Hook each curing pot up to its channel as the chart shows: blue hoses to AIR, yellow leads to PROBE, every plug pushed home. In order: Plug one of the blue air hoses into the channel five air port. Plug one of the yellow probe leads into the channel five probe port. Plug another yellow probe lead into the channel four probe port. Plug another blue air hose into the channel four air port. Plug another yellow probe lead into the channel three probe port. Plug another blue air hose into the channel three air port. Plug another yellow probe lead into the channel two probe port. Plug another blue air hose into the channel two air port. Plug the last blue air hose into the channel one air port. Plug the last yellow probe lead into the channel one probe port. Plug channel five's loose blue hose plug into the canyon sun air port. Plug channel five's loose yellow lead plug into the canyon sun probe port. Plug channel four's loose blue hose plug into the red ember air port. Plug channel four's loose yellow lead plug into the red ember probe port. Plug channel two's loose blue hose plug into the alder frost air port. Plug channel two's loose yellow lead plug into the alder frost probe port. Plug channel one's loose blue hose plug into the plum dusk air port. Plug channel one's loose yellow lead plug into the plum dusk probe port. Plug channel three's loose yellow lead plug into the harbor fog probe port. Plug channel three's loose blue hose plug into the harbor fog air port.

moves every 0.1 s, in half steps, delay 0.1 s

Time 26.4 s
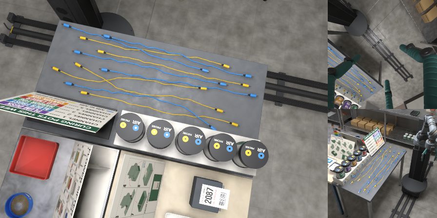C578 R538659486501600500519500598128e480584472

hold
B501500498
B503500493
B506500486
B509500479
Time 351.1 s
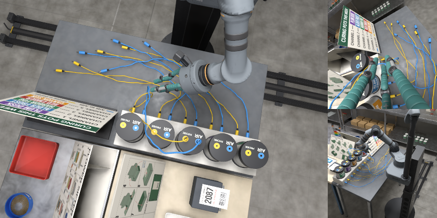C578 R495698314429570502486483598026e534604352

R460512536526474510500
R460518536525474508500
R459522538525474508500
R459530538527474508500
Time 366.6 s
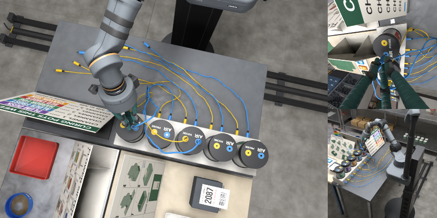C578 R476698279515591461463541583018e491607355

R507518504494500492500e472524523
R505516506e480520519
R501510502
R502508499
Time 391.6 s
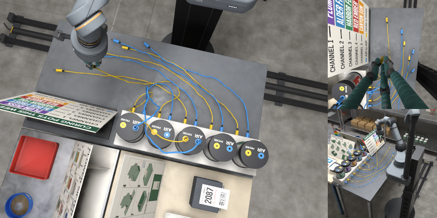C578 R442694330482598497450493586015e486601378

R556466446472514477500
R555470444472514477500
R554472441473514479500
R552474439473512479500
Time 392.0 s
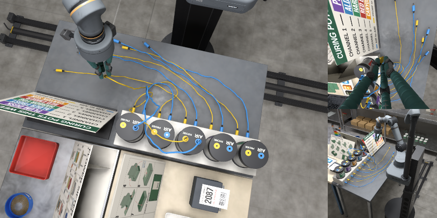C578 R454687318496598478460518590015e488598381

R548484431475512480500
R539492422474512482500
R529506411478512483500
R522516406480510483500
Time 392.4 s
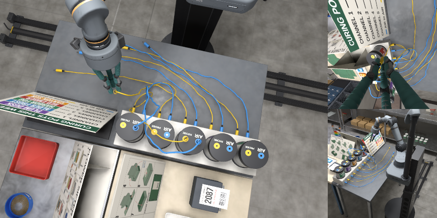C578 R462685302507592462472538588015e487600378

R517528411483508486500
R510536421484506491500
R505540443489506495500
R503540463492504498500
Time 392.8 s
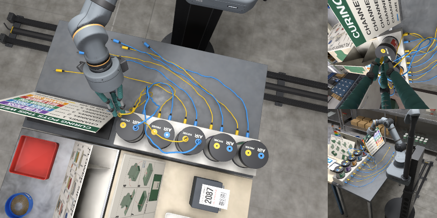C578 R465693286512588453480548585015e484607368

R502532480
R500522492
R499510498
hold
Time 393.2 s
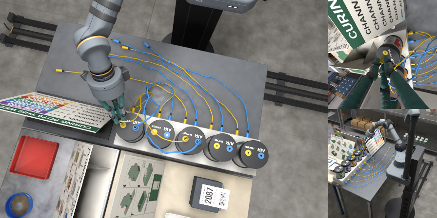C578 R465698283511587451480550584015e483610366

hold
hold
hold
hold
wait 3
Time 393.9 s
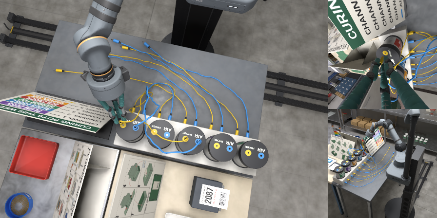C578 R465698283511587451480550584015e483610366

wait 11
R501512496499500498500
R502522494497500495500
R500520494
R499512498
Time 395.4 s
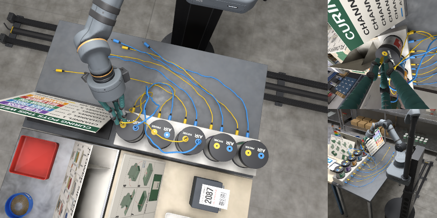C578 R465701283513586451481551584015e482612365

R502508501
R502506501
R500506500
R500508500
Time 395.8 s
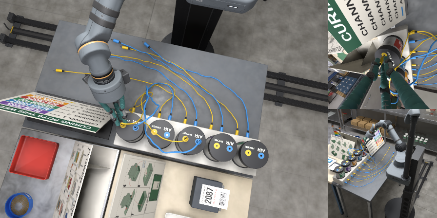C578 R465702282513586450481551584015e482613365

R500510500
R501510498
hold
hold
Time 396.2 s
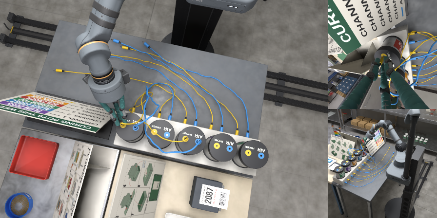C578 R465703283513586450481552584015e481613365

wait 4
R502510499
R502518499
R502522499
R502522501
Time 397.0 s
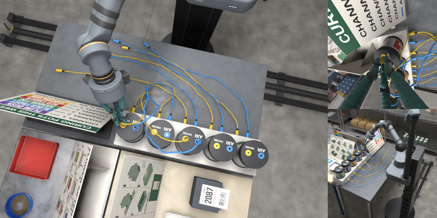C578 R465704283513585450481552583015e481614365

R504524501
hold
R504520499
R504518499
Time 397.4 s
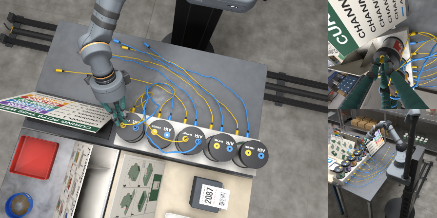C578 R465705283513585449481553583015e481614365

R504520499
R504522501
R504524499
R504526499
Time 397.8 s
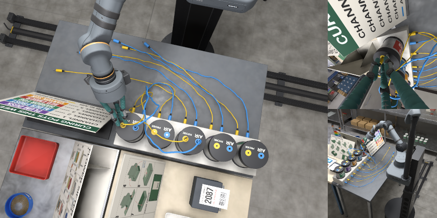C578 R465705283513585448482553583015e481615365

hold
hold
hold
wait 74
R502516501
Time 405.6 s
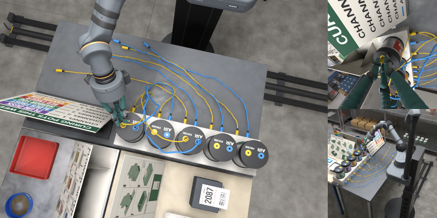C578 R465706283513585448482553583015e481615365

R502506501506498500512
R500502500
R502500501502500499514
R501492504
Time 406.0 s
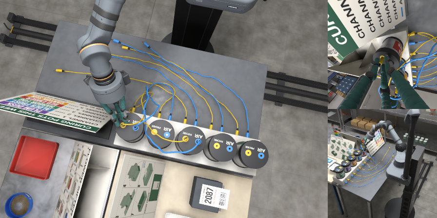C578 R465706283514586450481552584026e481614364

R497486510
R494474521
R493462531
R491448541501498502500
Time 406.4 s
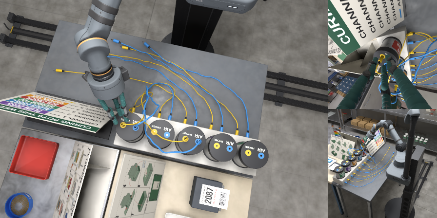C578 R464700287513586450482552584030e481610369

R491442550503496503497
R490454553508494507500
R489474555515492511500
R494494555520488517500
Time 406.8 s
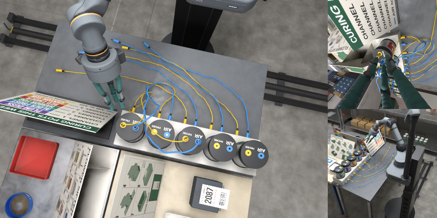C578 R462690298510589455475546585027e484603377

R495508557523484520500
R494516559525484522500
R493518558526484523500
R493518556526482523500
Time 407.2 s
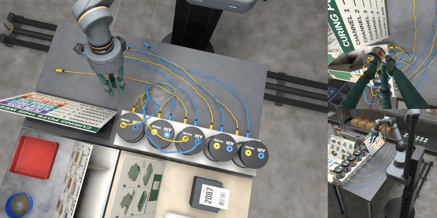C578 R461692310500596471460526588027e488599379

R493518556526482525500
R495516557526484525500
R495516557526484525500
R493516556526484523500
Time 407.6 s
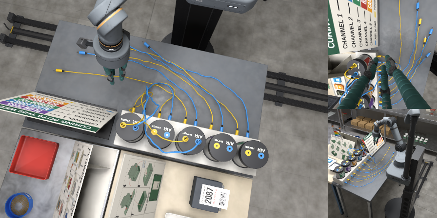C578 R460696323485598488447503585027e493597379

R493518556526482523500
R493518556526482525500e519500500
R494518559526484525500
R494526561526484525500
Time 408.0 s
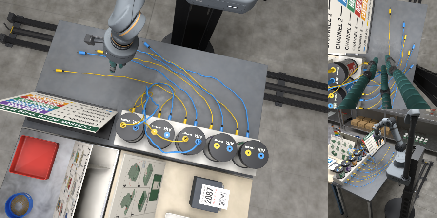C578 R458700335469595503438478576027e497597379

R496536560526484523500
R498550560526484523500
R500558563525484522500
R500562567524484524500
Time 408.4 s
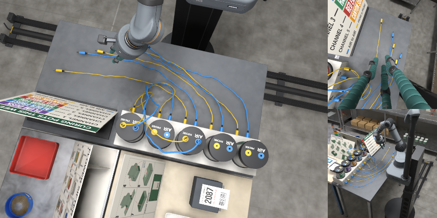C578 R458710348452587515436454561027e501600373

R500564567524484524500
R501566565525484522500
R502566563525484522500e530578449
R499566565525484522500
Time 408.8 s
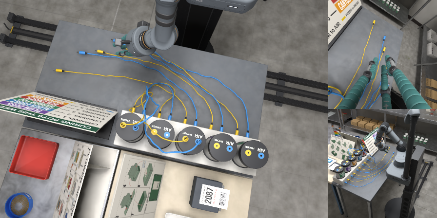C578 R458724362436573523439433543027e506613362

R501564565523484522500
R502564561523484520500
R499564558521486519500
R495564549518488516500
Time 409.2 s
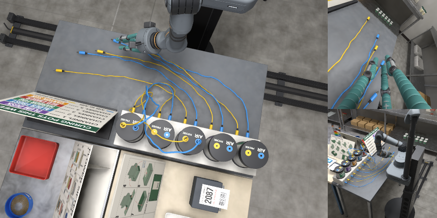C578 R458738376422557526448418524027e516638351

R495564538513490512500
R492558525508494507500
R490550514
R492536506
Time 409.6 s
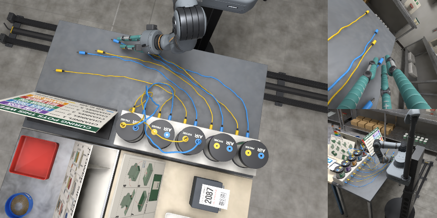C578 R456751382417549526453413515027e520657348

R495522503
R498510499
hold
hold
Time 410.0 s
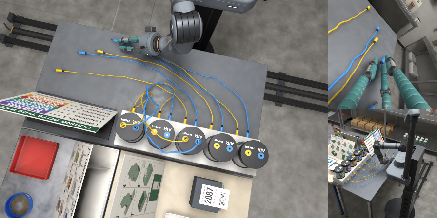C578 R455754382418550526452414515027e519660348

hold
R499500504
R496500507500502500500e492500506
R493502508e488500507
R491502508500504500500e487500502
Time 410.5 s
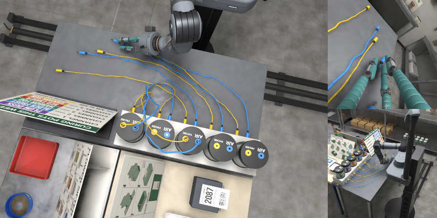C578 R455754383418550527452414516027e517660349

R493502508500504500500e487502500
R493502508500504500500
R493502508
R491502508500504500500
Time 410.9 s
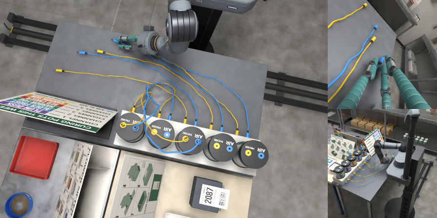C578 R453754385419550529453414517027e515660349

R493502508
R493502508502504501500
R494504506
R495506503
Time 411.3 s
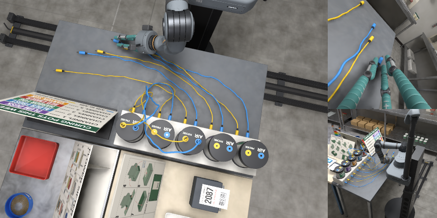C578 R451755387419550532453413518027e512661349

R498508501
R498510501
R498510501
R498508501
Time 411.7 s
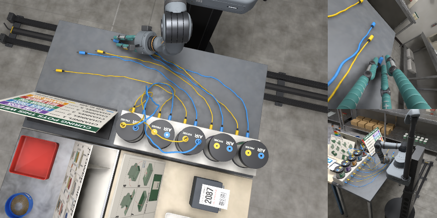C578 R451757387419550532453413518027e511663349

R498508501
R498510501
R498510501
R500500500
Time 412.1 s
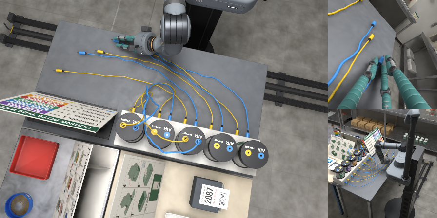C578 R450758387419549532454413518026e511665349

hold
hold
hold
hold
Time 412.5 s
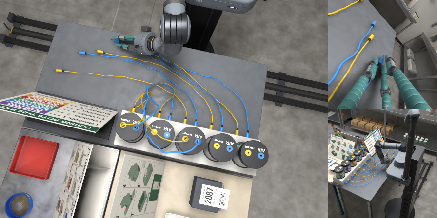C578 R450758387419550531454413518027e511664349

hold
R501502498
R501506498500500500474
R500508500
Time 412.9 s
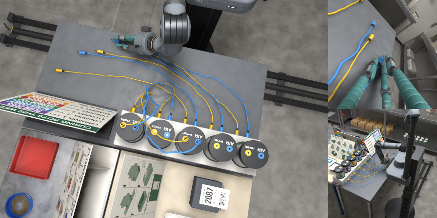C578 R450758387419549532454413518025e511664349

R500510500
R500508500
hold
hold
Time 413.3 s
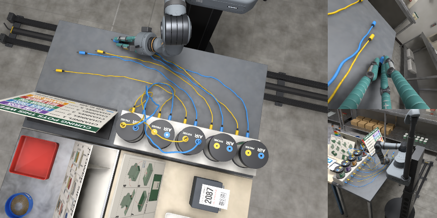C578 R450758387419549532454413518018e511665349

hold
hold
hold
hold
hold
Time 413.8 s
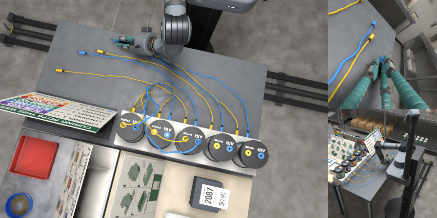C578 R450759387419549532454413518018e511665349

hold
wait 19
R501496498497500495500
R502480499496502493500
R506454495493504489500
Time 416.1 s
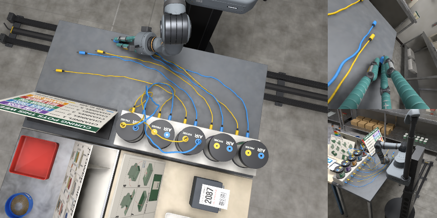C578 R451757387420552531452415519018e510661349

R509434486489506488500
R513422471486510485500
R517416459482512482500
R520416443481512480500
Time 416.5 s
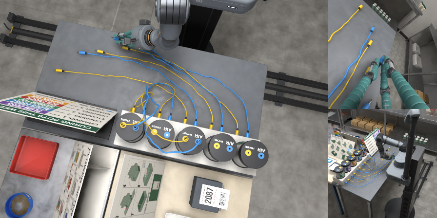C578 R454741381429564529443424532018e506634355

R522420436481514480500
R524422430481514480500e486386552
R525424426479512479500
R527426425478512476500
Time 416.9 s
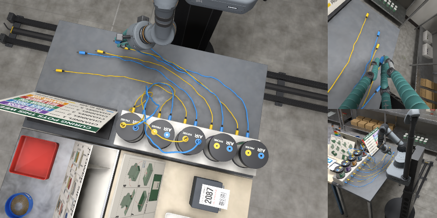C578 R458723367443579523436440548018e503609366

R533432420480514477500
R540440412480514477500
R545446407478514476500
R547448408478512476500
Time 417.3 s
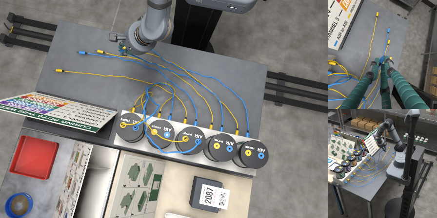C578 R466709349460590515433460562018e503597375

R547448408478512476500
R547448408476514476500
R549450408476514476500
R551454415477512474500
